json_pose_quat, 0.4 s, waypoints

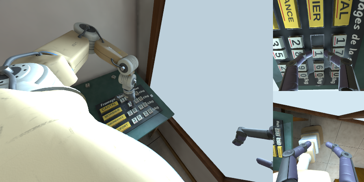R 294 -181 1134, 0 0 -100, -18 -98 0, 40, tips 0 -29 146, 0 28 147. L 287 282 889, 0 -1 -100, 32 95 -1, 29, tips 0 22 145, 0 -24 146. Base. Head 40 52. Camera 74 49 1437, 47 39 -79, 64 -77 0
{"right": {"position": [0.294, -0.181, 1.134], "rotation": [0.000, 0.996, -0.089, 0.001], "gripper": 0.040, "thumb": [0.000, -0.029, 0.146], "index": [0.000, 0.028, 0.147]}, "left": {"position": [0.287, 0.282, 0.889], "rotation": [0.000, 0.162, 0.987, -0.004], "gripper": 0.029, "thumb": [0.000, 0.022, 0.145], "index": [0.000, -0.024, 0.146]}, "base": [0.000, 0.000, 0.000], "head": [0.697, 0.912]}

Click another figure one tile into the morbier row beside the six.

{"right": {"position": [0.293, -0.181, 1.134], "rotation": [0.001, 0.996, -0.089, 0.002]}, "left": {"position": [0.290, 0.292, 0.915], "rotation": [0.001, 0.153, 0.988, -0.004], "gripper": 0.037, "thumb": [0.000, 0.028, 0.145], "index": [0.000, -0.027, 0.146]}}
